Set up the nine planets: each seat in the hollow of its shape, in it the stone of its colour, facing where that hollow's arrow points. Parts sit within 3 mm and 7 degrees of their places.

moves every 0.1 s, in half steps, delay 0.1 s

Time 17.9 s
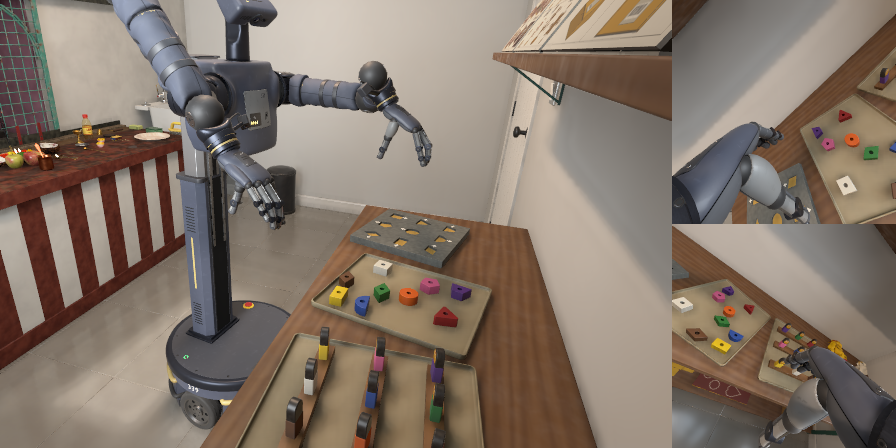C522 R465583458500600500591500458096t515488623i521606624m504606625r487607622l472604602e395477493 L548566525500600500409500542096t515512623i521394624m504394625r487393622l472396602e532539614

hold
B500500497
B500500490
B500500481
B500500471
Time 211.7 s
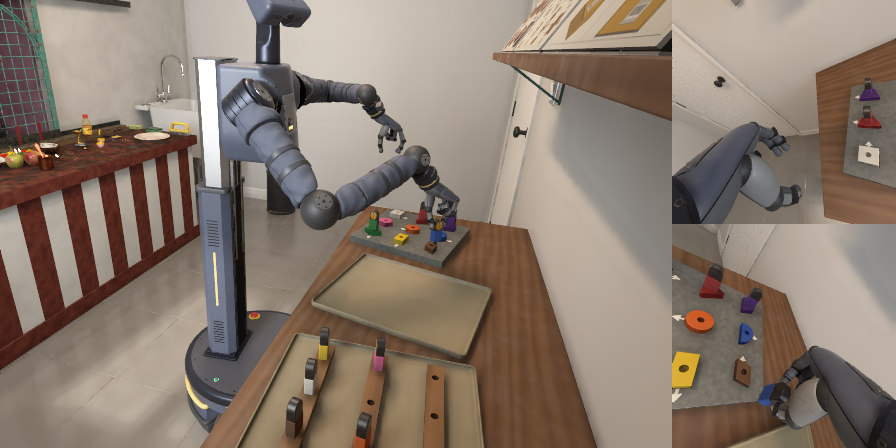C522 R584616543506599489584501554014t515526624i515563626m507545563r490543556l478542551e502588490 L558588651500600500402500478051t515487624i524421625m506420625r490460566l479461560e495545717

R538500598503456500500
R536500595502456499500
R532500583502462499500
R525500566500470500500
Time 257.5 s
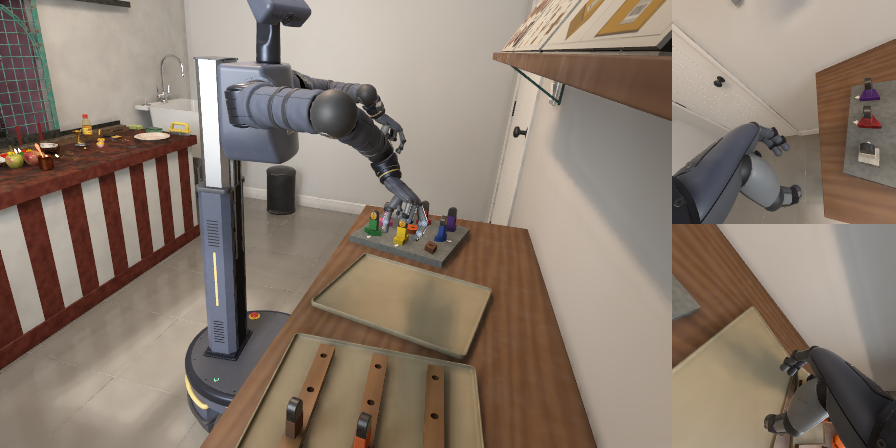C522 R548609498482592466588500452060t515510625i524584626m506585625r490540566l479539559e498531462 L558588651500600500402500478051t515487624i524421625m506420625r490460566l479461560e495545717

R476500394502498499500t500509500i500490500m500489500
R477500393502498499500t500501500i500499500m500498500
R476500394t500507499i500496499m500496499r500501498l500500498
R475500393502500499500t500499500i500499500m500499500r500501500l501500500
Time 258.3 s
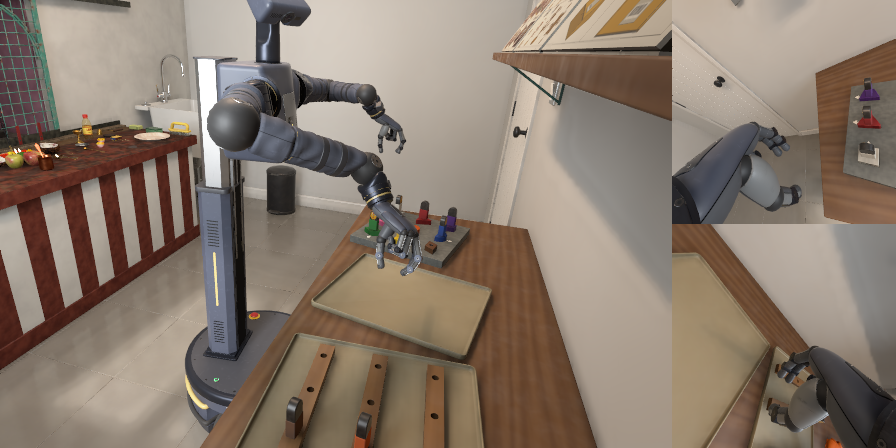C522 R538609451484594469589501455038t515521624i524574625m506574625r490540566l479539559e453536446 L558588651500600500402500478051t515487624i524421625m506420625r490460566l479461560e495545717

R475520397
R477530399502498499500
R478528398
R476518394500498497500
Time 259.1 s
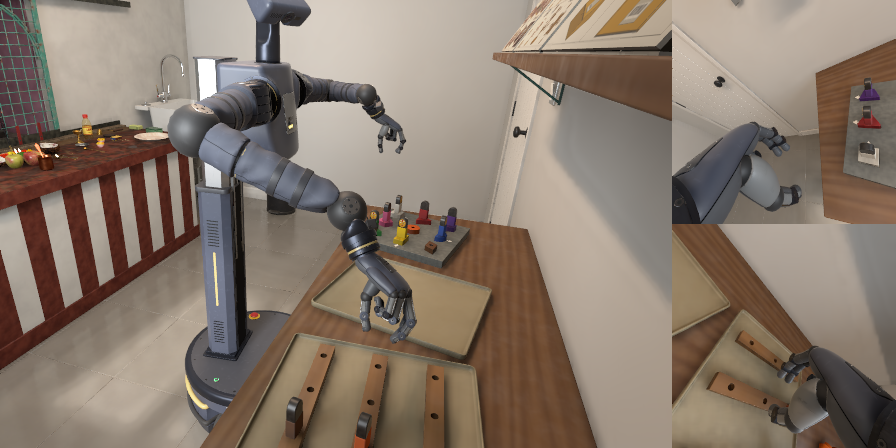C522 R527617405486595472591501458039t515520624i524574626m506574626r490541566l479539559e440539446 L558588651500600500402500478051t515487624i524421625m506420625r490460566l479461560e495545717

R476506394502498499500
R477504396503498498500
R480506404
R481506415
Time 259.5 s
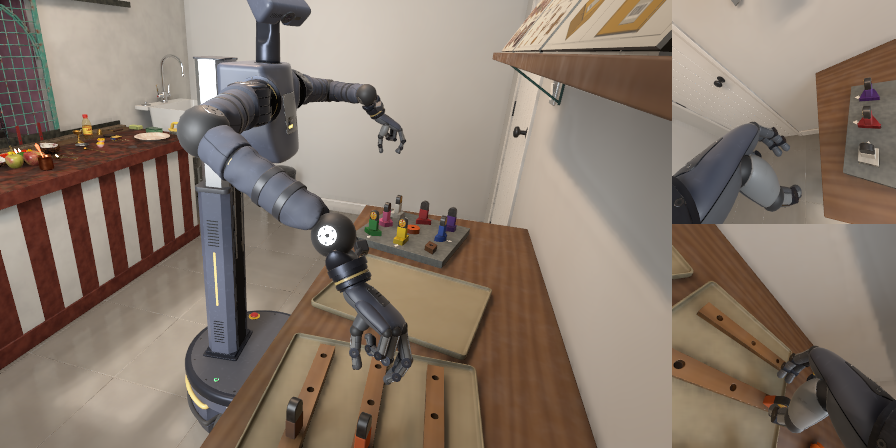C522 R523618384487596473591501458039t515520624i524574626m506574626r490541566l479539559e444539446 L558588651500600500402500478051t515487624i524421625m506420625r490460566l479461560e495545717

R486506439
R493508463499498498500
R498508484
R499506496500500500500
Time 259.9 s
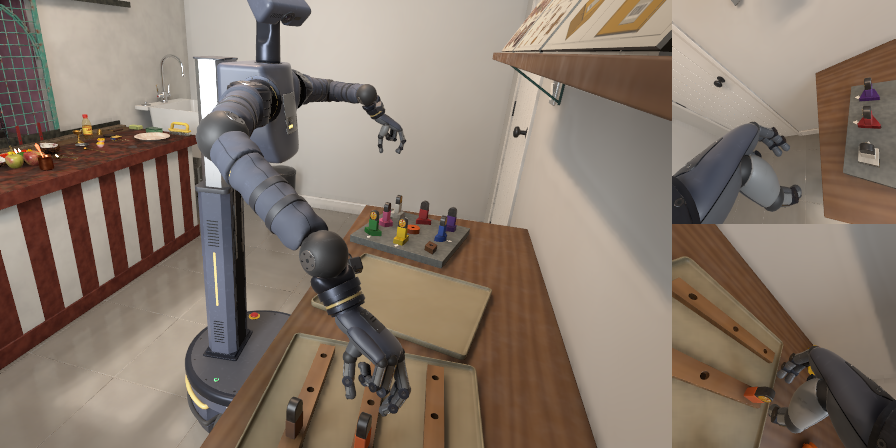C522 R520620373488596473591500459039t515520624i524574626m506574626r490541566l479539559e453542446 L558588651500600500402500478051t515487624i524421625m506420625r490460566l479461560e495545717

R497504500
hold
hold
hold
hold
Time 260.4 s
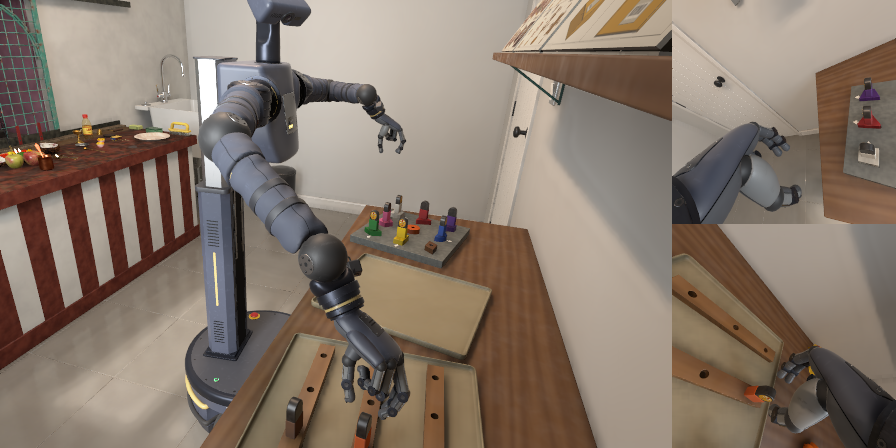C522 R520621372488596473591500459039t515520624i524574626m506574626r490541566l479539559e453542446 L558588651500600500402500478051t515487624i524421625m506420625r490460566l479461560e495545717

R499508498500498500500t500505500i500493499m500494499
R499518496500496500500
R499526496500496500500i500494500m500495500
R499532498t500504500i500496500m500496500
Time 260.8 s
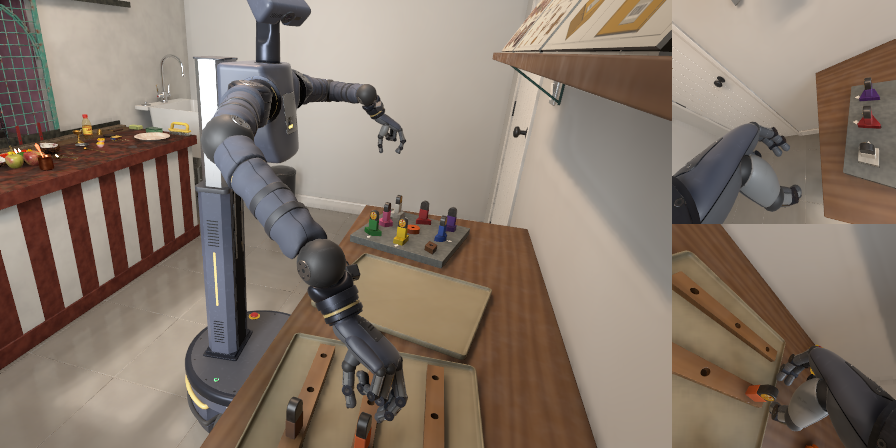C522 R520624372488596473592500461029t515524624i524567625m506569625r490541566l479539559e456544447 L558588651500600500402500478051t515487624i524421625m506420625r490460566l479461560e495545717

R499530498500498500500i500496500m500496500
R500524500t500504500i500495500m500495500
R500516500t500504500i500495500m500496500
R500510500t500504500i500495500m500496500
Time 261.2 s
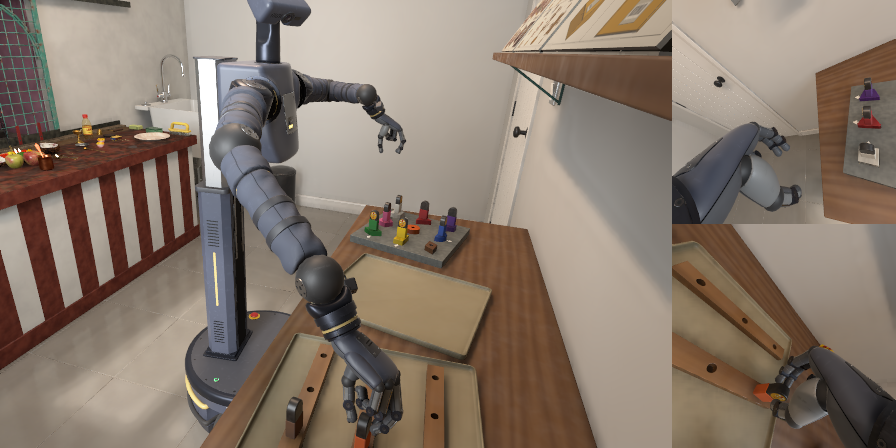C522 R520629372488596473592500462021t515527624i524563625m506564625r490541566l479539559e458547447 L558588651500600500402500478051t515487624i524421625m506420625r490460566l479461560e495545717

R500506500t500504500i500495500m500495500
Rt500504500i500495500m500495500
Rt500499500i500500499m500495500
Rt500503499i499497499m500499499
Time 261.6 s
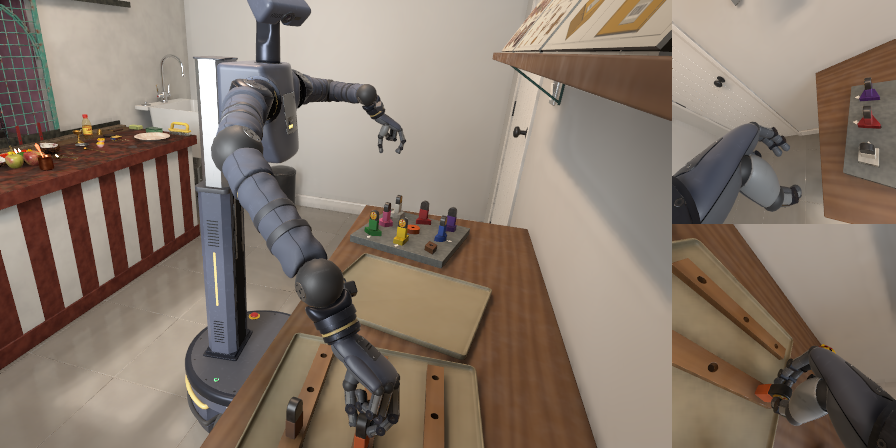C522 R520630372489596473592500462014t515530625i524558626m506559626r490541566l479539559e459548447 L558588651500600500402500478051t515487624i524421625m506420625r490460566l479461560e495545717

Rt501511497i499494498m500497498r500500498l500500499
Rt502519494i499491497m499495497r500500497l501500497
Rt502520494i498490497m499493497
Rm499492496r500500497l501501497
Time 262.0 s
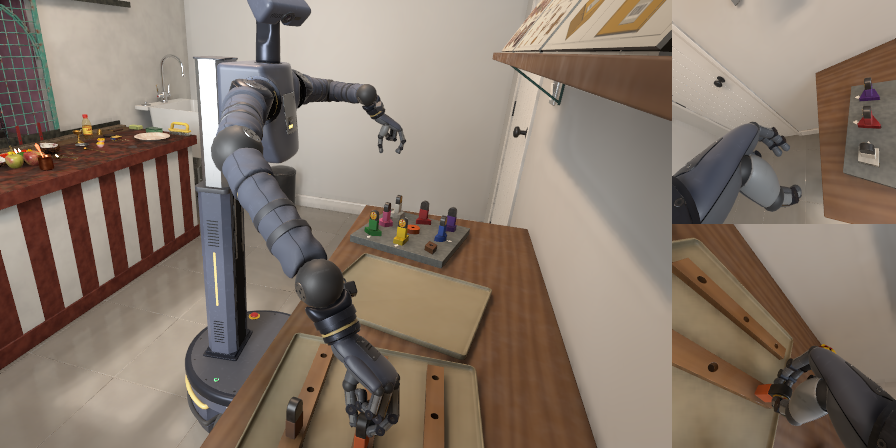C522 R520630371488596473592500462011t515532624i524558625m506559625r490541564l479539558e459548447 L558588651500600500402500478051t515487624i524421625m506420625r490460566l479461560e495545717

Rt502518494r500500497l501501497
R497498500i498489496
Rr500500497l500500498
hold
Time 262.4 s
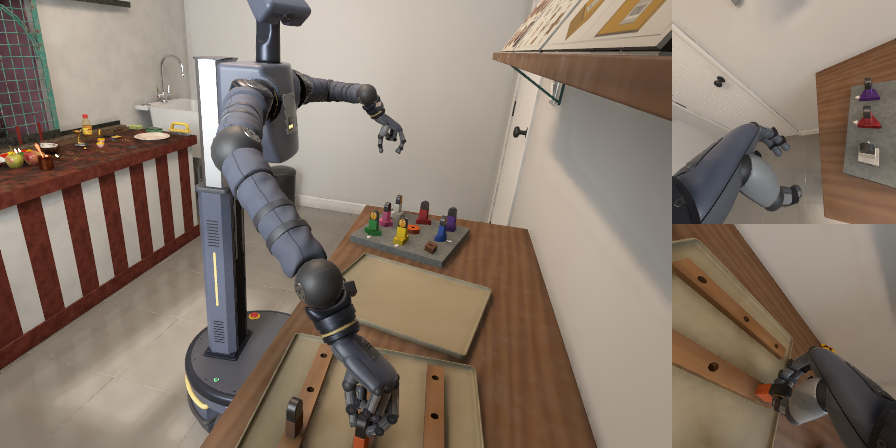C522 R520630371489596473592500462011t515532624i523558626m506559625r490540560l479540554e458548447 L558588651500600500402500478051t515487624i524421625m506420625r490460566l479461560e495545717

Rm500492497r500501497l500500498
hold
R500492500
R501482502r499501498l500501499
R501472504
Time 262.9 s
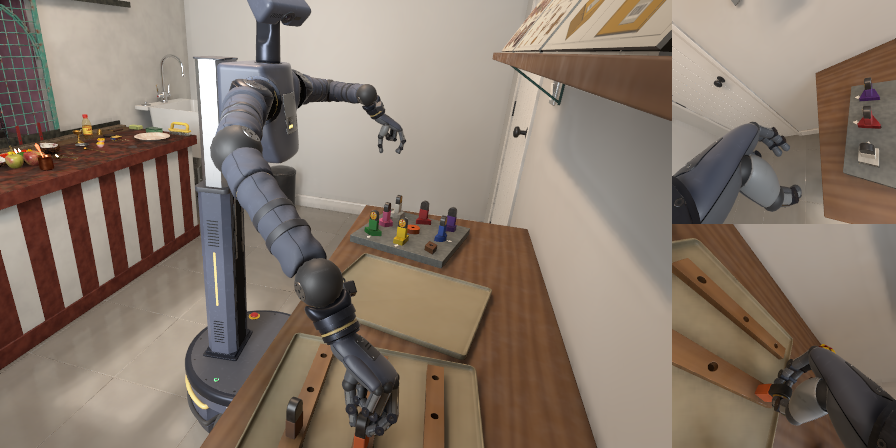C522 R520630371489596473592500462011t515532624i524558626m506558625r490541557l479540552e458547447 L558588651500600500402500478051t515487624i524421625m506420625r490460566l479461560e495545717

R500462507
R505464524
R513476549500502500500r500501499l500501499
R518486573
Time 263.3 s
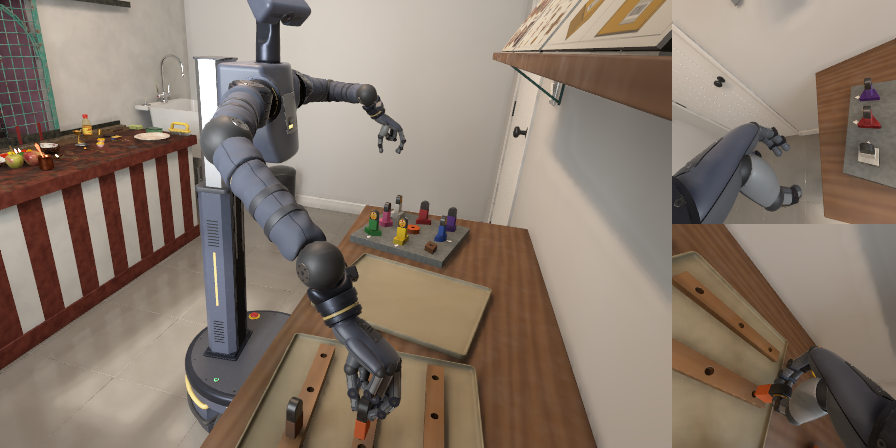C522 R520623374488596473592500462011t515532624i524558626m506559625r490542556l478541551e453543446 L558588651500600500402500478051t515487624i524421625m506420625r490460566l479461560e495545717

R522490590
R527490599500502500500
R530486611
R533488622500504500500
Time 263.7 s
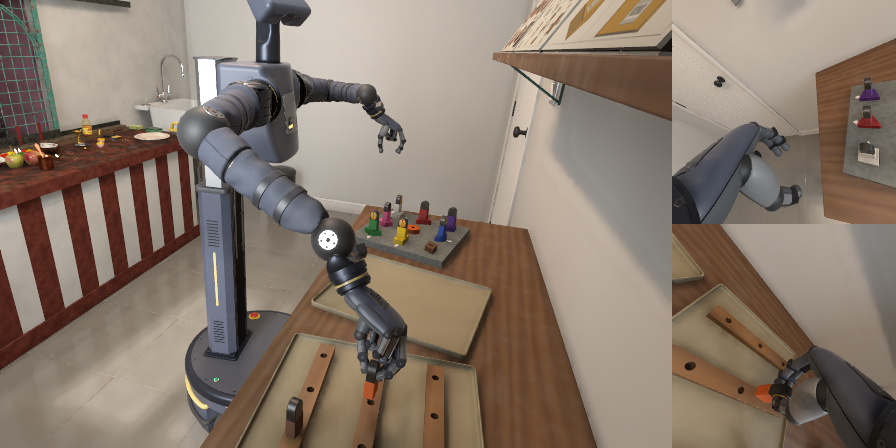C522 R525620393488595473592500461011t515532624i524558626m506559625r490543555l478542550e443540446 L558588651500600500402500478051t515487624i524421625m506420625r490460566l479461560e495545717

R534492626
R533494629500502500500
R533498629501502502500
R535500628501502502500
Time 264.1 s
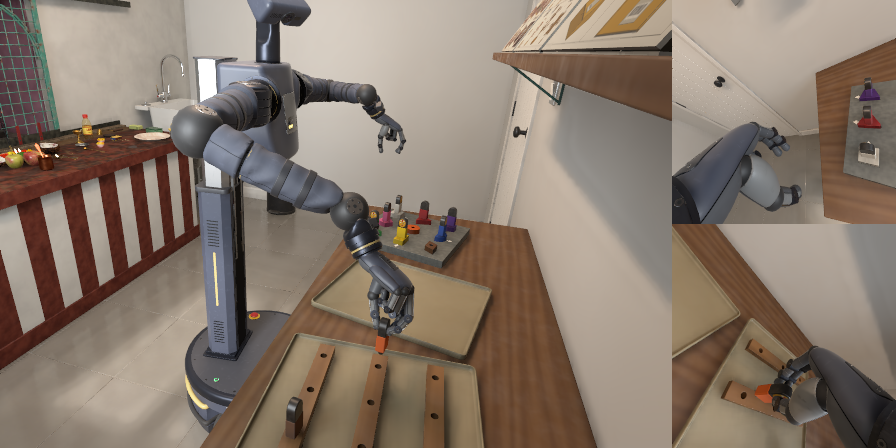C522 R533618424488595472591500459011t515532624i524558626m506559625r490543555l478542550e444540446 L558588651500600500402500478051t515487624i524421625m506420625r490460566l479461560e495545717

R532500627500504500500e556496499 Le501500502
R533500629e569492500
R535498628500502500500e583496507
R533502629501502502500e595498513
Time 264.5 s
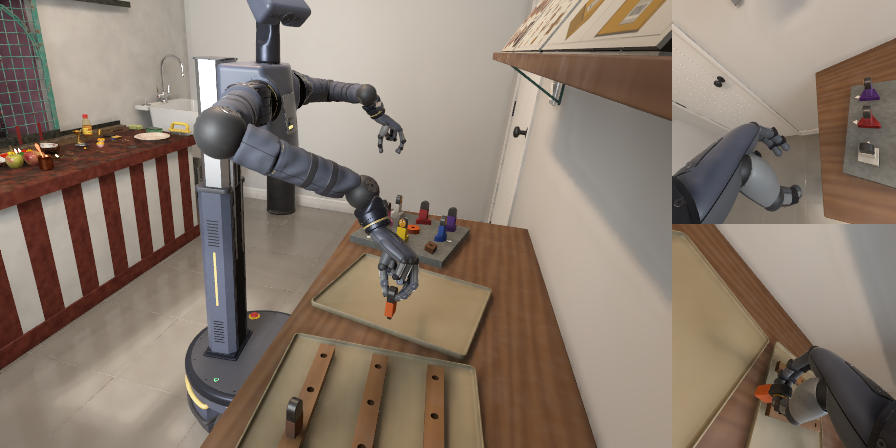C522 R541618452488595472590499457011t515532624i524558626m506559625r490543555l478542550e459539447 L558588651500600500402500478051t515487624i524421625m506420625r490460566l479461560e495545717

R534500626501502502500e603496520
R534498626501502502500
R533498629501504502500
R532500630e613508552
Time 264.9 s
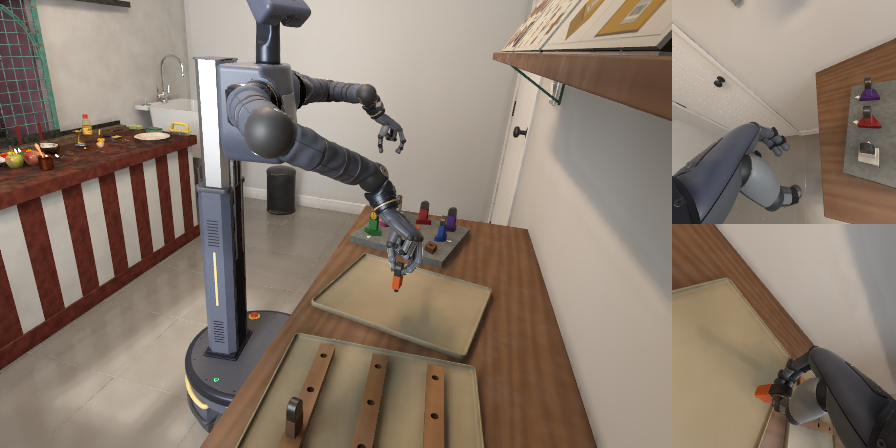C522 R548618480487595473589500455011t515532624i524558626m506559625r490543555l478542550e483540453 L558588651500600500402500478051t515487624i524421625m506420625r490460566l479461560e495545717

R533500629500502500500e613508564
R535498628500502500500e609510577
R532494627e598510582
R531486625500502500500e592502594
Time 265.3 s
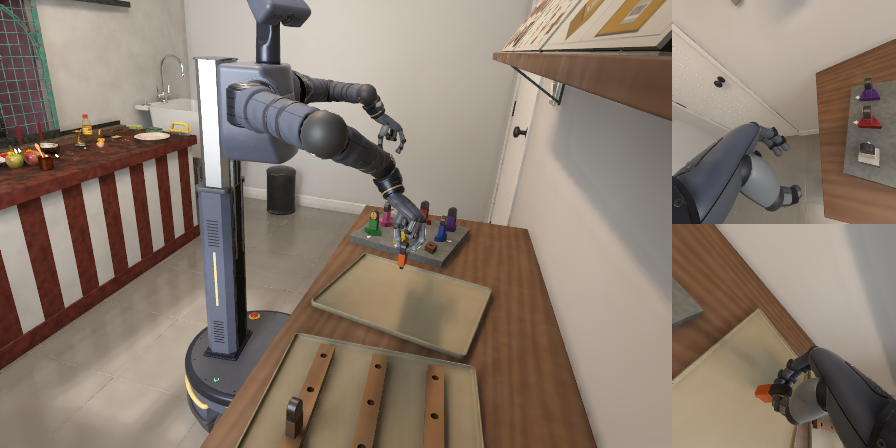C522 R555618509486595473588500453011t515532624i524558626m506559625r490543555l478542550e506542470 L558588651500600500402500478051t515487624i524421625m506420625r490460566l479461560e495545717

R531466623502504499500e579488593 Le500502500
R529448617e566484593
R529438612500502500500e556480588
R529434609e549476595
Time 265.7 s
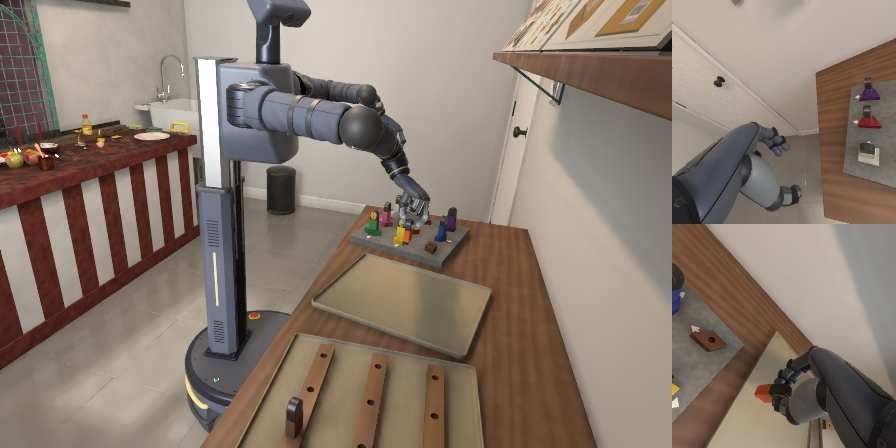C522 R562609536486595474587500451011t515532624i524558626m506559625r490543555l478542550e522539490 L558588651500600500402500478051t515487624i524421625m506420625r490460566l479461560e495545717

R530452614500502500500e542486600
R532470620e538496615
R531496625500502500500e531510625
R531518623t502517494i498488495e519536626
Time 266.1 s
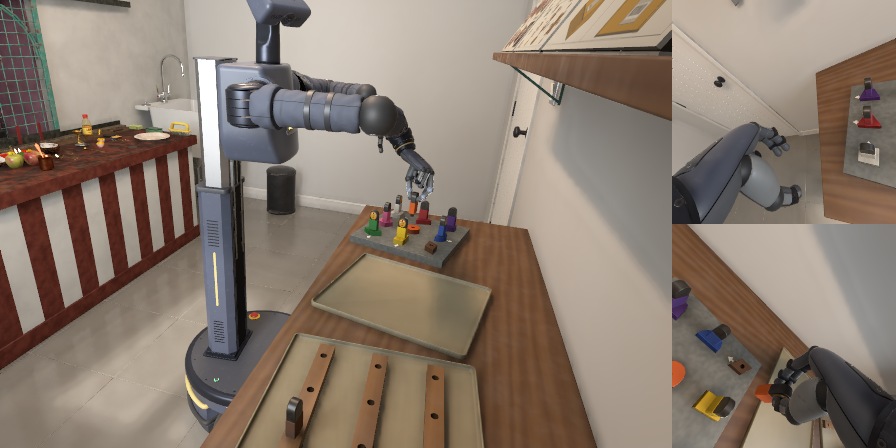C522 R568601558485595474587500450011t515532624i524558626m506559625r490543555l478542550e529537508 L558588651500600500402500478051t515487624i524421625m506420625r490460566l479461560e495545717

R528540608502502499500e506568611
R522558585e495578592
R514566551e489570560
R507560524e488558535
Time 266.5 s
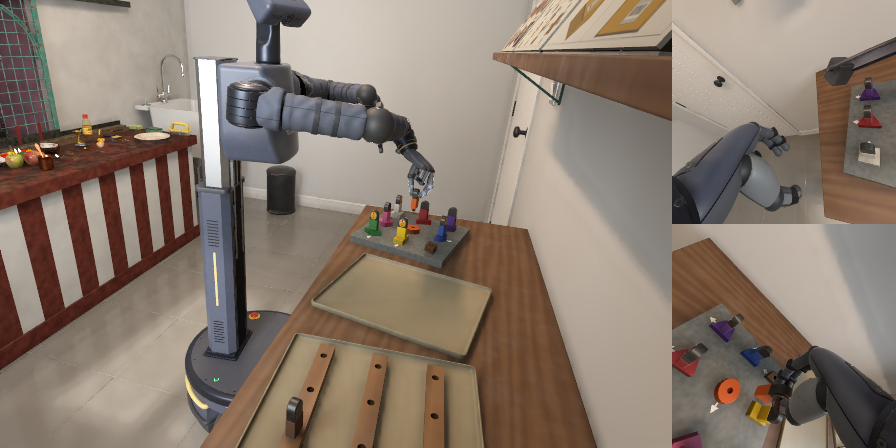C522 R574610584484595474586501449011t515532624i524557625m506558625r490543555l478542550e530552536 L558588651500600500402500478051t515487624i524421625m506420625r490460566l479461560e495545717

R502542506e490544510
R502524499e494528502
R500510497
R499502498500500500500
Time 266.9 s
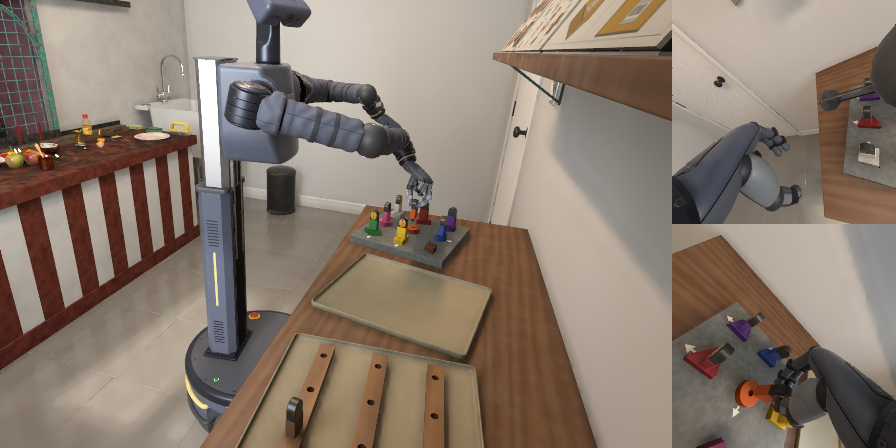C522 R575618586485595475586500449011t515532624i524557625m506558625r490543555l478542550e528559538 L558588651500600500402500478051t515487624i524421625m506420625r490460566l479461560e495545717

hold
hold
R500500500
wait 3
R500504497500502500500
R504508495500504500500
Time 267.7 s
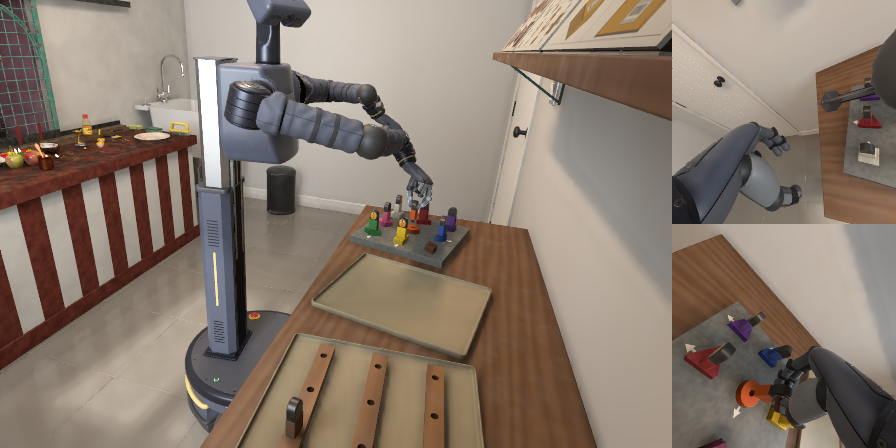C522 R575619586485595475586500449011t515532624i524557625m506558625r490543555l478542550e528559538 L558588651500600500402500478051t515487624i524421625m506420625r490460566l479461560e495545717

R505514497500504500500
R503518498
R500516500500502500500
R500512500
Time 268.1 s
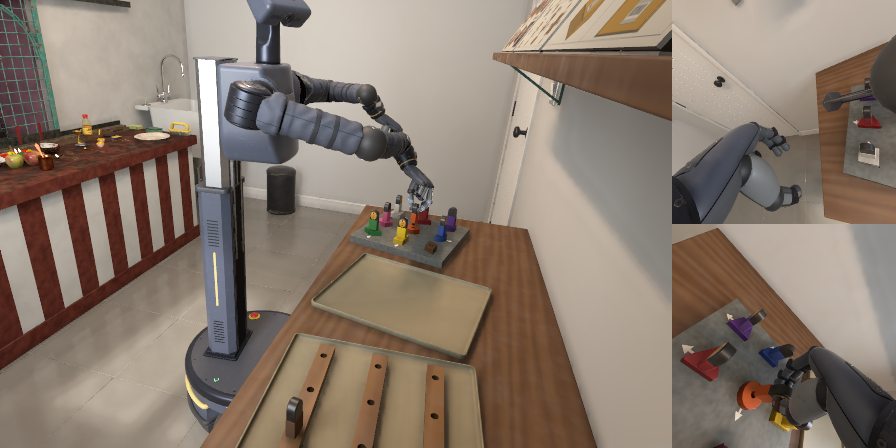C522 R576622585484595475585500447011t515532624i524557625m506558625r490543555l478542550e528561539 L558588651500600500402500478051t515487624i524421625m506420625r490460566l479461560e495545717

R500510500
R500510500
R500510500
R500510500e496512501
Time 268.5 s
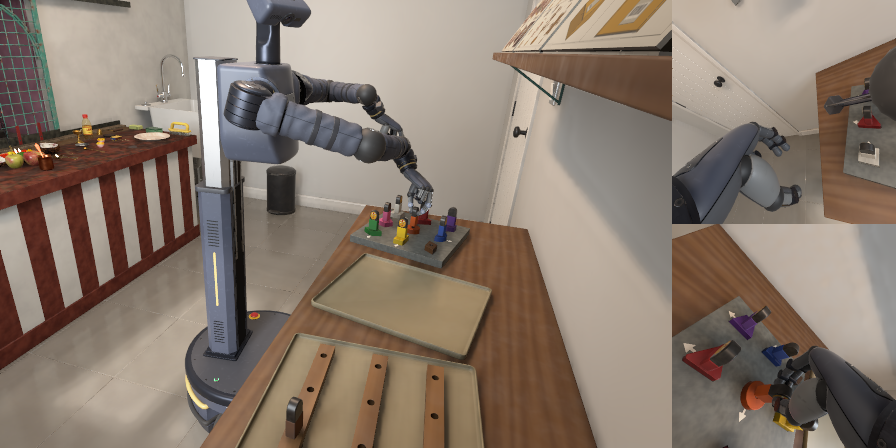C522 R576624585484595475584500446011t515532624i524557625m506558625r490543555l478542550e527562539 L558588651500600500402500478051t515487624i524421625m506420625r490460566l479461560e495545717

R499508498e494518499
R499506498e494516499
hold
hold
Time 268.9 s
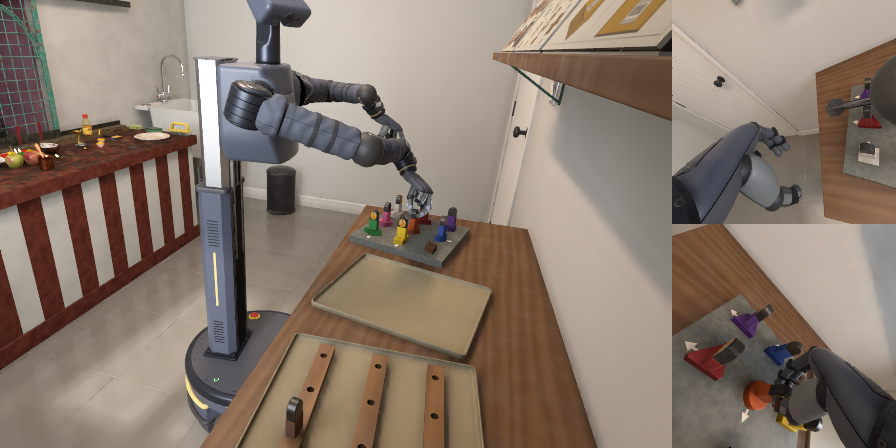C522 R576626585484595475584500446011t515532624i524557625m506558625r490543555l478542550e526565540 L558588651500600500402500478051t515487624i524421625m506420625r490460566l479461560e495545717

hold
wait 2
Rt502509498i499495498m500497499
R500500500t499500500i500499500m500499500
R500498500t500499500i500501500m500502500
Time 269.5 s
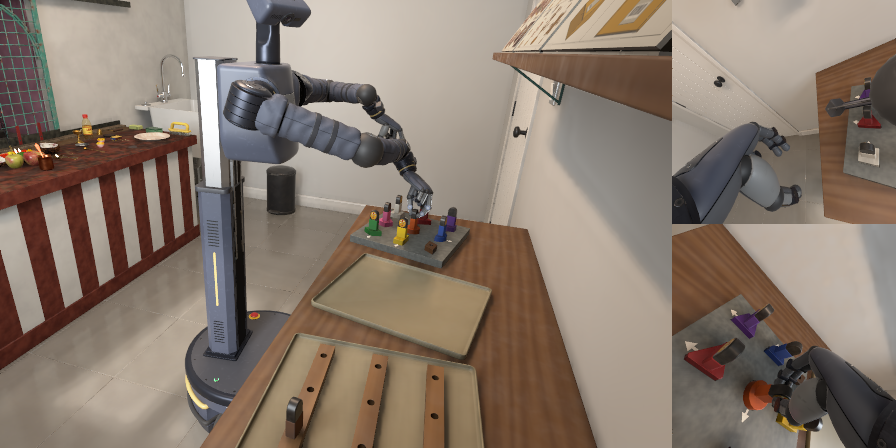C522 R576626585484595475584500446012t515531624i524557625m507558625r490543555l478542550e526565540 L558588651500600500402500478051t515487624i524421625m506420625r490460566l479461560e495545717

R500496500t500498500i500503500m500503500
R499488498t500497500i500504500m500504500
R499478498t500493500i500511500m500509500r500499502l500499501
R500462500t500493500i500511500m500509500r500498506l501498505
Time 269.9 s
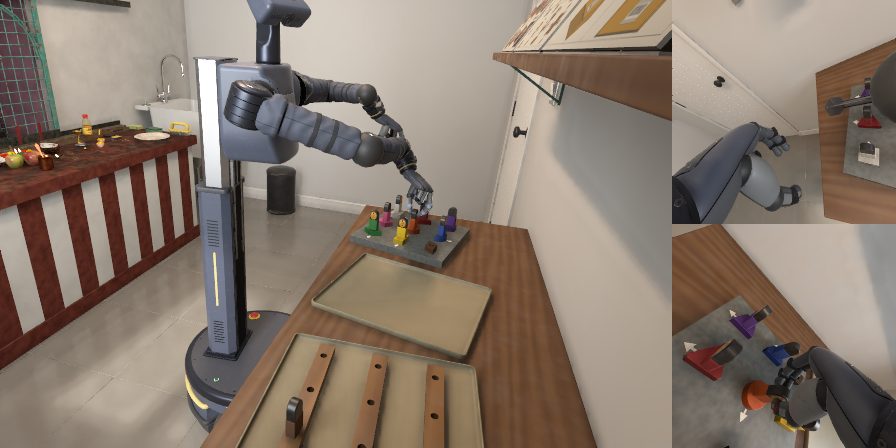C522 R576623585484595475584500446022t514526624i524562625m507563625r490542556l478542551e527564539 L558588651500600500402500478051t515487624i524421625m506420625r490460566l479461560e495545717

R500452497t501497500i500508500r500499505l500499504
R495458486500502500500r500499503l501498504
R489470471498504501500r500499505l501499504
R480480448498506501500l501499504
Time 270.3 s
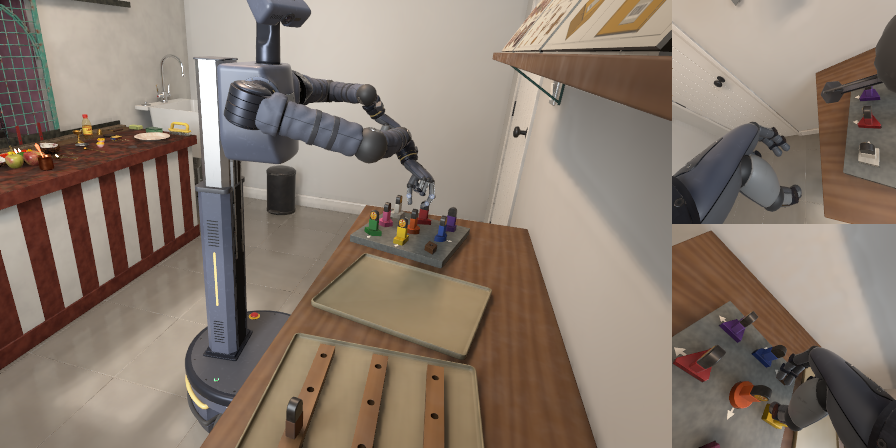C522 R575615583484595475584500445032t515523624i524570625m507570625r490541561l478539555e528561537 L558588651500600500402500478051t515487624i524421625m506420625r490460566l479461560e495545717

R472486429498508501500r500500504e503494429
R468484414498510501500e504472416
R468478410498512501500l500500501e504446413
R466478408498512501500e500432414
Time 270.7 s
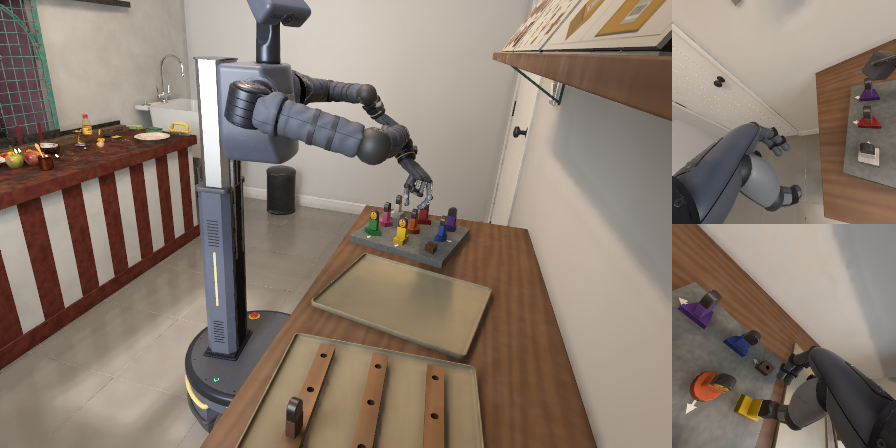C522 R568611564482595475579499439032t515523624i524570625m507570625r490540566l479539559e529555517 L558588651500600500402500478051t515487624i524421625m506420625r490460566l479461560e495545717

R464480408498512504500e493428419
R464488408498512504500e488432428
R465496407498512504500e484430433
R469500416500512503500e480434445
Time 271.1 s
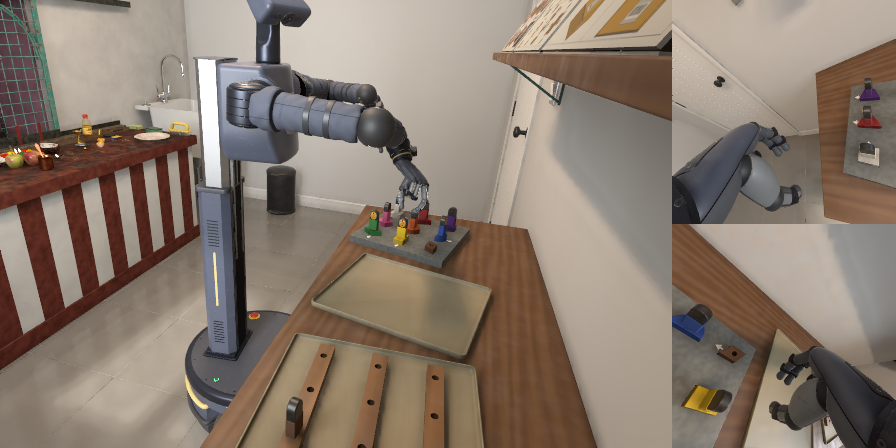C522 R561608547479595476575499433032t515523624i524570625m507570625r490540566l479539559e527543503 L558588651500600500402500478051t515487624i524421625m506420625r490460566l479461560e495545717

R474500433498510501500e482444461
R483498456498506501500e487464475
R491498477e492480486
R496500491e498490497
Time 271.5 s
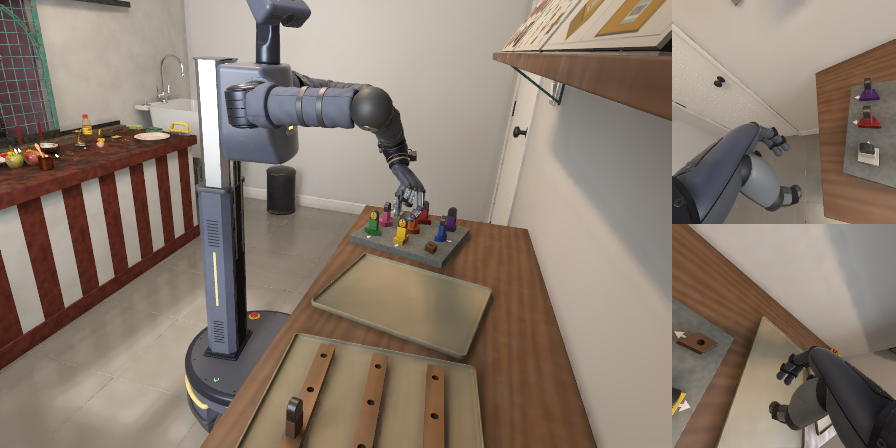C522 R556608534477594477570500429032t515523624i524570625m507570625r490540566l479539559e523531493 L558588651500600500402500478051t515487624i524421625m506420625r490460566l479461560e495545717

Re499496498
hold
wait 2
Rt500496501i499505501m499497498
Rt499485502i497517502m498483486
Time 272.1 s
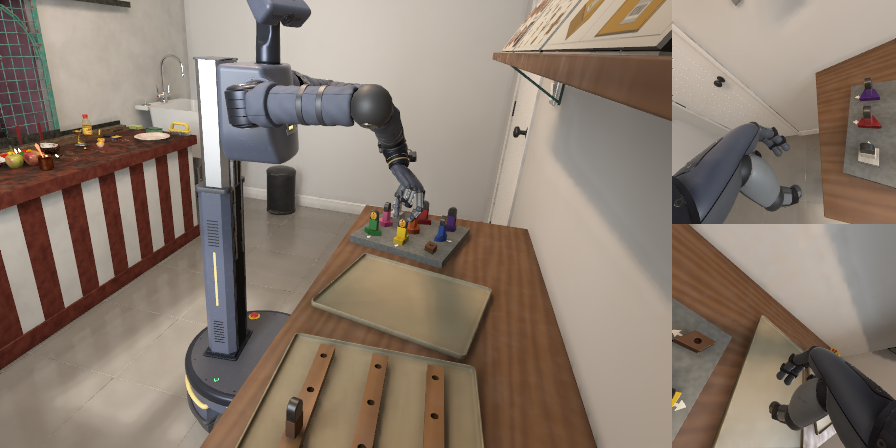C522 R556608533477594477570500429032t515523624i524570625m507570625r490540566l479539559e523530493 L558588651500600500402500478051t515487624i524421625m506420625r490460566l479461560e495545717

Rt500474500i497528500m499476470
Rt500470498i495527498m501479456
Rt501478497i494519497m501490468
Rm501497483
